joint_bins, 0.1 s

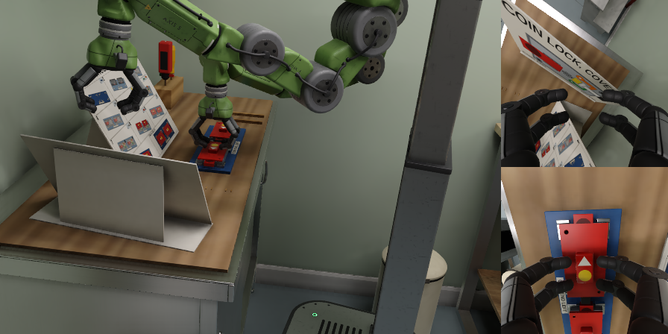R joints -42 14 48 51 121 148 151, 451 143 49, -1 1 -100, 98 20 -1, 32, tips 18 -24 131, 18 24 130, -18 24 130, -18 -24 131. L joints 39 39 70 13 118 151 -61, 522 559 264, 11 9 -99, 75 65 14, 45, tips 18 31 131, 18 -30 131, -18 -30 131, -18 29 130. Torso joints 742. Base. Camera -54 1448 621, 26 -87 -41, -95 -32 6

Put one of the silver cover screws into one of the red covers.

130 126 136 125 123 134 122 64 128 128 128 128 128 128 128 128 128 128 128 128 128 128 128 128 128 128 128 90 128 128 128 128 128 128 128 128 128 128 128 128 128 128 128 128
